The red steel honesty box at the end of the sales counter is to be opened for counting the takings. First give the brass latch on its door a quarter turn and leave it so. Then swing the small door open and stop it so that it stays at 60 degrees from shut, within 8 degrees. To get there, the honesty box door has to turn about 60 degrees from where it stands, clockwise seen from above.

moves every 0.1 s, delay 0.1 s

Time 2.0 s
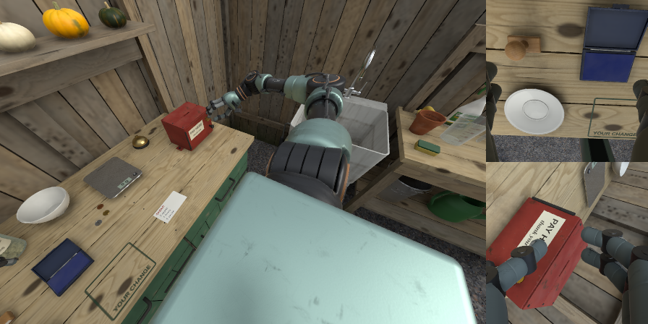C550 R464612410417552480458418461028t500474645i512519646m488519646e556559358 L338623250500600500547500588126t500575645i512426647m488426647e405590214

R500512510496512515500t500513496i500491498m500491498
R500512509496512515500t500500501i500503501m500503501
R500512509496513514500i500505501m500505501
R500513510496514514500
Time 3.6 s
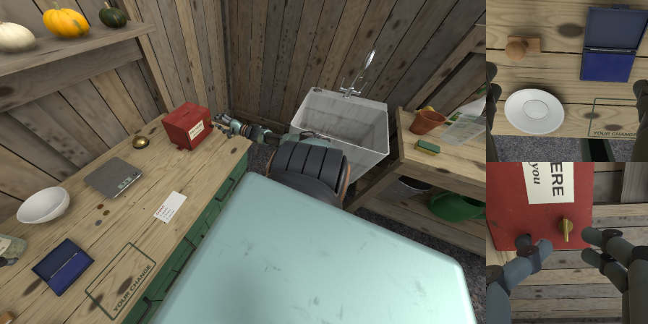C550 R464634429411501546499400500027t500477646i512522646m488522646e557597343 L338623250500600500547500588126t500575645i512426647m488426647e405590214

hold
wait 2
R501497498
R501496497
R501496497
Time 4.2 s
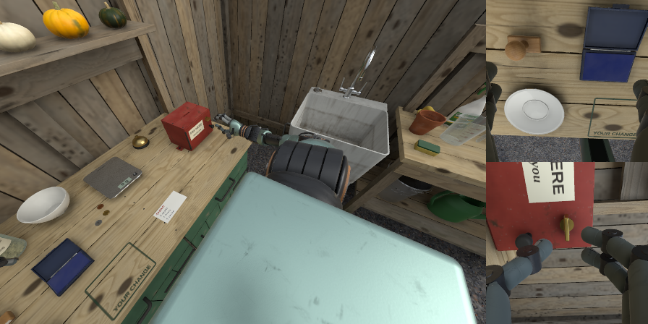C550 R464634429411500546500400500027t500477646i512522646m488522646e556598343 L338623250500600500547500588126t500575645i512426647m488426647e405590214

hold
hold
R499498499500501500500t500501500
R493499503t500503499i500499500m500499500
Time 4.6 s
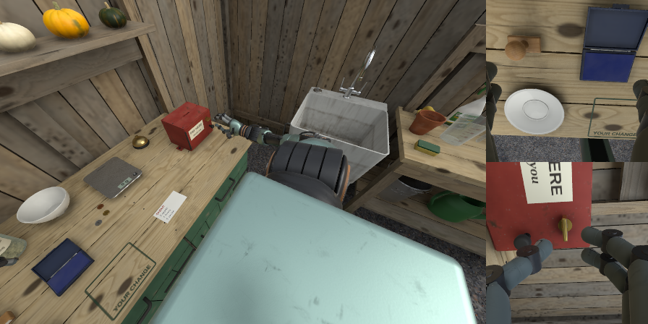C550 R464634429411500546500400500027t500477646i512522646m488522646e557598343 L338623250500600500547500588126t500575645i512426647m488426647e405590214

R485499507t500509497i500494498m500494498
R481500509t500505500i500495500m500495500
R481499509501501500500t500503501
R484499508t500502501i500497501m500497501
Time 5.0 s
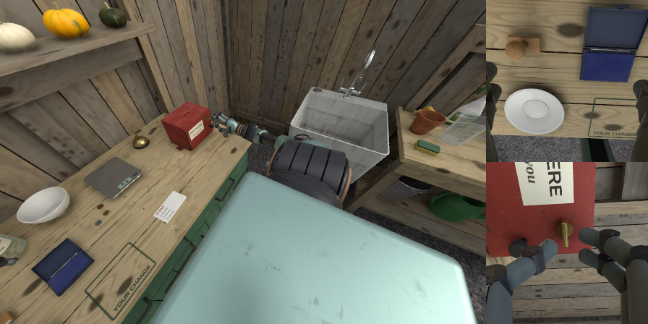C550 R459634432412500547500400500017t500483644i512518646m488518646e551601343 L338623250500600500547500588126t500575645i512426647m488426647e405590214

R489498505t500504501i500496501m500496501
R493498502t500504500i500495500m500495500
R496498501t500505500i500495500m500495500 L501499499
Rt500505500i500494500m500494500
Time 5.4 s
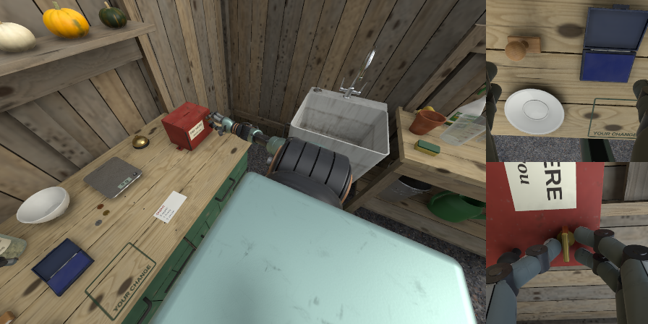C550 R454634435412500548500400499010t500486646i512514647m488514647e544604343 L339623250500600500547500588126t500575645i512426647m488426647e405590214

Rt500505500i500495500m500495500
Rt500499500i500495500m500495500
Rt500506497i500495498m500495498
R500498498501500500500t500519490i500486493m500486493
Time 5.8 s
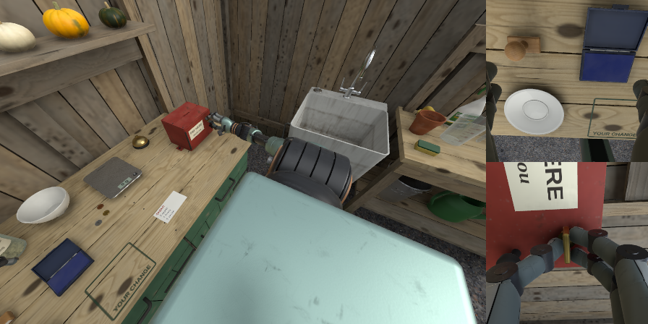C550 R453634435412500548500400500003t500489646i512510647m488509647e543605343 L338623250500600500547500588126t500575645i512426647m488426647e405590214

R500498498506500497500t500530482i500478488m500478488
R500498498513500493500t500533478i500476486m500476486
R501498498525500486500t500532479i500475486
R501498498536500480500m500478487
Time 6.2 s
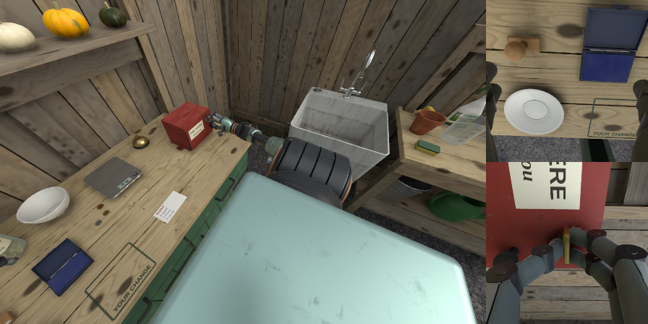C550 R453634435412500548495401491000t500491645i512509647m488507646e543605343 L338623250500600500547500588126t500575645i512426647m488426647e405590214

R501498498544500476500i500474485
R501498498548500474500
R501498498548500474500
R501498498549500473500
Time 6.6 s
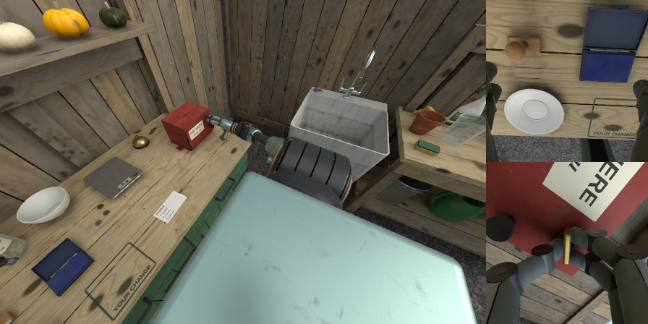C550 R453634435412500547468427439000t500491645i512509646m488507646e543604343 L338623250500600500547500588126t500575645i512426647m488426647e405590214

R501499498548501474500
R501499499544501476500 L501499498
R501499499536500480500
R501499499527500485500
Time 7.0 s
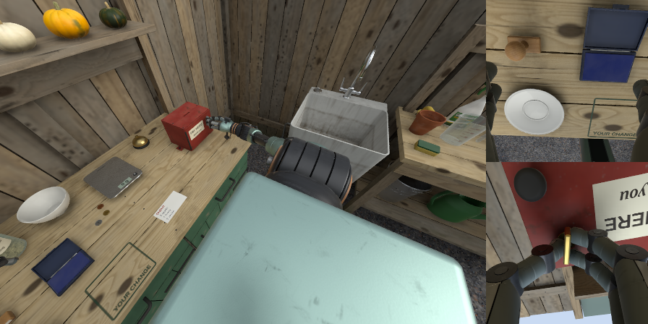C550 R453634435412500547453494412000t500491645i512509646m488507646e543605343 L338623250500600500547500588126t500575645i512426647m488426647e405590214

R501499499515500492500
Rt500530480i500472484m500478488
hold
R501499499501501500500
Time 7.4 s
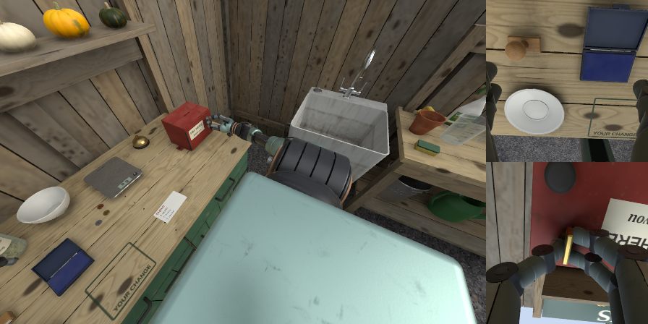C550 R453634435412500547454522414000t500491645i512511647m488506645e543604344 L338623250500600500547500588126t500575645i512426647m488426647e405590214

hold
hold
R501499500498500501500t500524486i500477489m500484492
R501499499494500503500t500509496i500492497m500494498
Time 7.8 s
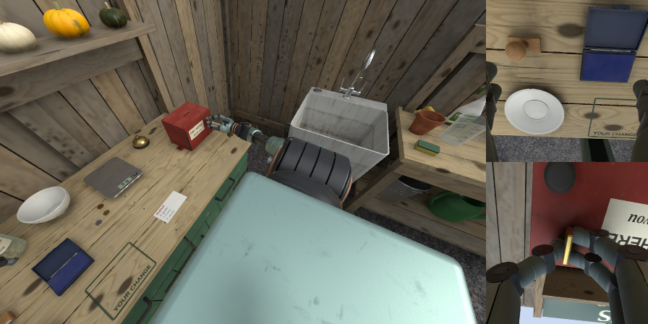C550 R453634435412500548454522414000t500491645i512510647m488506646e543604344 L338623250500600500547500588126t500575645i512426647m488426647e405590214

R501499499492500505500t500499500i500501500m500501500
R503499499491501505500t500498500i500502500m500502500
R508498496494503502500t500497500i500503500m500502499
R515498492497505498500t500496500i500504500m500502499
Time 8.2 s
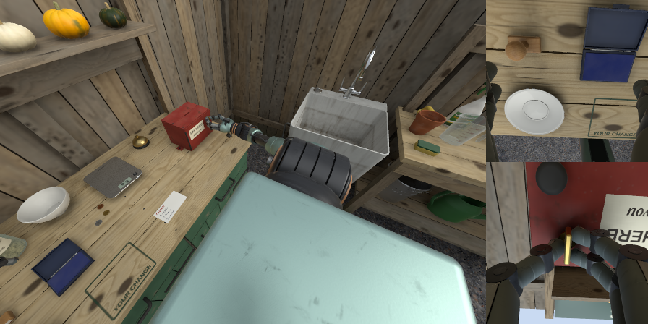C550 R453634435412500548453510413004t500490645i512512647m488509647e543604343 L338623250500600500547500588126t500575645i512426647m488426647e405590214

R518499490497506494500t500488500i500512499m500512499
R518501489495507491500t500486501i500515499m500516499
R515503491494506489500i500513499m500516499
R511503493494505489500t500494500i500504500m500508500
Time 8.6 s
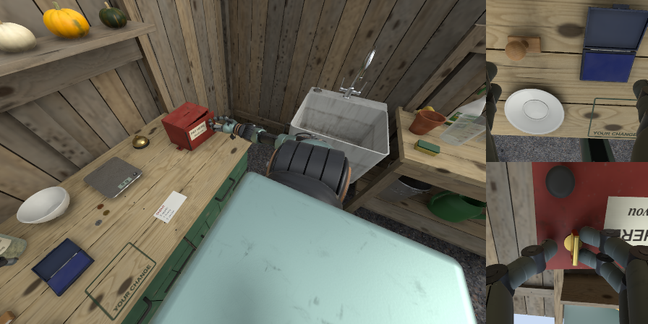C550 R460635432417510555446508416025t500479645i512522647m488520646e555598343 L338623250500600500547500588126t500575645i512426647m488426647e405590214

R507503495493504489500i500499500m500501501
R504503497493503489500m500497501
R502502498494502491500i500498500
R500504501493501491500 L501499499
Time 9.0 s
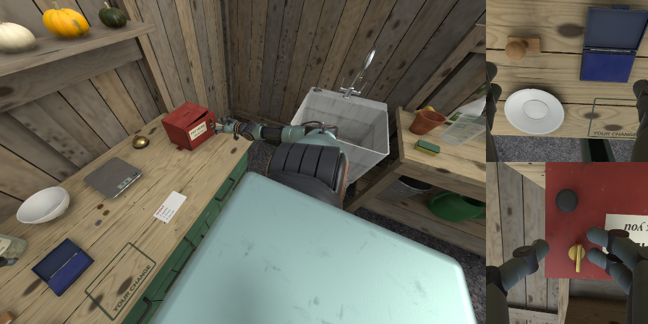C550 R463638431423528558442510419036t500474645i512527646m488527647e561589347 L338623250500600500547500588126t500575645i512426647m488426647e405590214

R499506503490500488500
R496509509488498487500
R492512511487495489500
R487513510489495494500
